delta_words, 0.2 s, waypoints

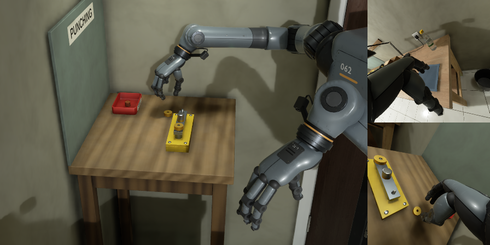R -52 735 1472, 0 100 0, -91 0 -42, 34, tips 17 21 123, 26 72 124, 6 72 125, -13 40 66. L 164 568 681, 0 100 0, 90 0 44, 96, tips 17 13 122, 29 -106 123, 6 -107 125, -18 -107 121. Base. Camera 822, 0 50 87, 100 0 0

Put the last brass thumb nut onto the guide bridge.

R left 2 down 22 away 4 ccw 21 open 1t500499500i500500500m500500499r500501499 L right 0 tipaway 0 B500500500
